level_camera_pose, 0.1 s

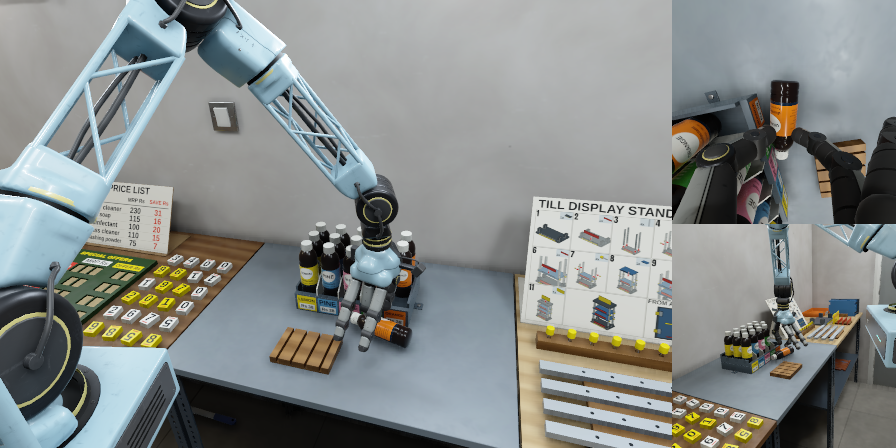R 63 630 772, 3 100 5, -56 6 -83, 20, tips 0 -23 176, 30 124 157, 0 20 178, -30 124 157. Base. Camera 717, -3 47 88, 100 6 0
R516658443503600505444506417020t500500500i500500500m500500500r500500500 B500500500

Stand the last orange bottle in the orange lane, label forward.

R516657443503600505444506418020
